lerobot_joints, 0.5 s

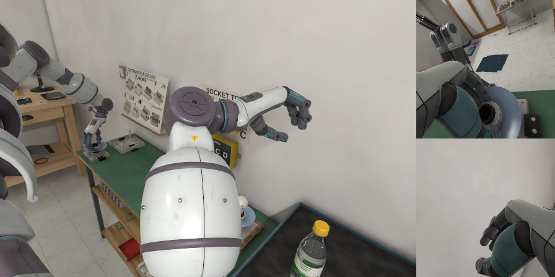R joints 53 66 -5 137 19 -82 54, 649 -430 562, 71 -26 -65, 61 -23 76, 25, tips 21 35 153, 30 80 155, 6 81 155. L joints -35 117 3 76 -37 79 15, 453 700 74, 1 0 -100, 78 62 0, 48, tips 24 -22 153, 34 -90 155, 9 -91 154. Torso joints 498. Base. Camera 190 -689 772, 57 69 -45, 78 -62 4
{"right_j1.pos": 53.4, "right_j2.pos": 66.3, "right_j3.pos": -4.6, "right_j4.pos": 136.6, "right_j5.pos": 18.6, "right_j6.pos": -81.7, "right_j7.pos": 54.3, "right_grip.pos": 21, "right_thumb_x.pos": 21.5, "right_thumb_y.pos": 35.5, "right_thumb_z.pos": 153.4, "right_index_x.pos": 29.7, "right_index_y.pos": 80.4, "right_index_z.pos": 154.9, "right_middle_x.pos": 5.9, "right_middle_y.pos": 80.9, "right_middle_z.pos": 154.8, "left_j1.pos": -35.1, "left_j2.pos": 116.9, "left_j3.pos": 2.5, "left_j4.pos": 76.1, "left_j5.pos": -37.1, "left_j6.pos": 79.1, "left_j7.pos": 15.2, "left_grip.pos": 41, "left_thumb_x.pos": 23.8, "left_thumb_y.pos": -21.8, "left_thumb_z.pos": 153.4, "left_index_x.pos": 33.7, "left_index_y.pos": -90.5, "left_index_z.pos": 154.6, "left_middle_x.pos": 9.0, "left_middle_y.pos": -90.9, "left_middle_z.pos": 154.2, "t1.pos": 497.6, "forward.pos": 0.0, "left.pos": 0.0, "turn_left.pos": 0.0}

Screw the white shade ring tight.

{"right_j1.pos": 53.2, "right_j2.pos": 66.4, "right_j3.pos": -4.3, "right_j4.pos": 136.5, "right_j5.pos": 18.7, "right_j6.pos": -81.5, "right_j7.pos": 54.4, "right_grip.pos": 21, "right_thumb_x.pos": 21.6, "right_thumb_y.pos": 34.6, "right_thumb_z.pos": 153.9, "right_index_x.pos": 29.7, "right_index_y.pos": 80.6, "right_index_z.pos": 154.9, "right_middle_x.pos": 5.9, "right_middle_y.pos": 80.5, "right_middle_z.pos": 155.1, "left_j1.pos": -35.7, "left_j2.pos": 119.7, "left_j3.pos": 2.4, "left_j4.pos": 78.6, "left_j5.pos": -44.1, "left_j6.pos": 79.1, "left_j7.pos": 6.6, "left_grip.pos": 48, "left_thumb_x.pos": 22.5, "left_thumb_y.pos": -16.7, "left_thumb_z.pos": 153.5, "left_index_x.pos": 33.0, "left_index_y.pos": -96.8, "left_index_z.pos": 154.6, "left_middle_x.pos": 9.0, "left_middle_y.pos": -96.2, "left_middle_z.pos": 154.0, "t1.pos": 497.5, "forward.pos": 0.0, "left.pos": 0.0, "turn_left.pos": 0.0}
